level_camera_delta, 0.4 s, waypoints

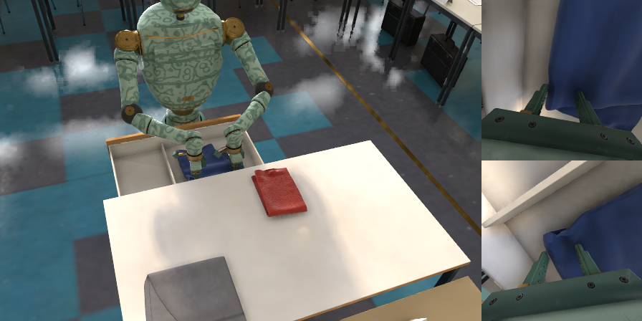R -140 1443 1341, 5 99 -14, -11 14 98, 52. L 27 1446 1398, 4 99 -13, -31 13 94, 52. Base. Camera 2150, 3 70 71, 100 -4 0

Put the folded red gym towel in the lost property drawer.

R500459499500504500512 L501459499500500500512
